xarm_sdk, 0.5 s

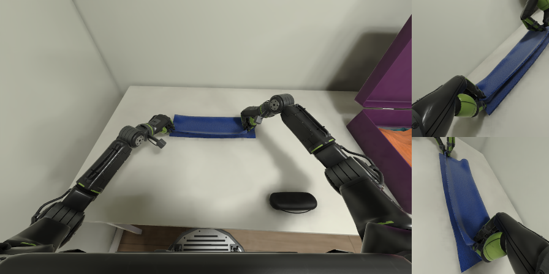R 597 -195 24, -2 -4 -100, 74 67 -4, 0, tips 17 32 124, 22 47 125, 5 45 125, -13 48 122, -28 50 109. L 580 170 23, 36 -18 -92, -83 39 -40, 0, tips 17 -43 124, 23 -57 127, 4 -45 124, -12 -48 122, -28 -49 109. Base. Head 0 52. Camera 98 0 585, 62 0 -79, 0 -100 0
right.set_servo_cartesian([596.6, -194.6, 23.7, -177.8, 0.9, 132.2])
right.set_gripper_position(0)
right.move_thumb(16.5, 31.6, 123.7)
right.move_index(21.6, 47.3, 124.7)
right.move_middle(4.8, 45.5, 124.7)
right.move_ring(-12.5, 47.6, 121.7)
right.move_little(-28.1, 49.9, 109.2)
left.set_servo_cartesian([579.7, 170.0, 23.1, -156.6, -0.5, -115.2])
left.set_gripper_position(0)
left.move_thumb(16.6, -43.1, 124.4)
left.move_index(23.2, -57.2, 127.4)
left.move_middle(4.3, -44.8, 124.1)
left.move_ring(-12.4, -47.5, 121.8)
left.move_little(-27.7, -49.2, 109.2)
base.move(0.0, 0.0, 0.0)
head.move(0.1, 51.9)

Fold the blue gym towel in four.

right.set_servo_cartesian([590.5, -200.6, 23.3, -180.1, 0.8, 132.1])
right.set_gripper_position(396)
right.move_thumb(14.6, 17.8, 124.9)
right.move_index(20.3, 77.2, 124.7)
right.move_middle(3.8, 77.8, 124.8)
right.move_ring(-12.7, 75.0, 121.4)
right.move_little(-27.8, 76.4, 108.9)
left.set_servo_cartesian([572.4, 173.3, 22.7, -157.6, -0.9, -115.2])
left.set_gripper_position(284)
left.move_thumb(14.9, -24.3, 124.2)
left.move_index(20.6, -69.5, 124.7)
left.move_middle(4.0, -72.7, 124.9)
left.move_ring(-12.6, -68.3, 122.0)
left.move_little(-27.5, -69.6, 109.0)
head.move(-0.1, 52.0)
